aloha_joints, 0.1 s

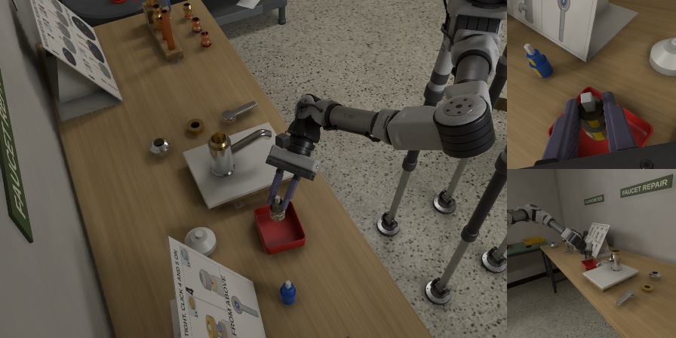R joints -51 99 115 124 146 89 -123, 763 75 117, 64 49 -59, 62 -79 2, 23. Torso joints 666. Base. Camera 1055 677 1068, -23 -59 -78, -91 41 -4
[-0.898, 1.735, 2.011, 2.167, 2.551, 1.557, -2.153, 0.21, 0.666, 0.000, 0.000, 0.000]

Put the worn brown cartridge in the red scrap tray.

[-0.882, 1.696, 2.054, 2.146, 2.597, 1.557, -2.173, 0.01, 0.666, 0.000, 0.000, 0.000]
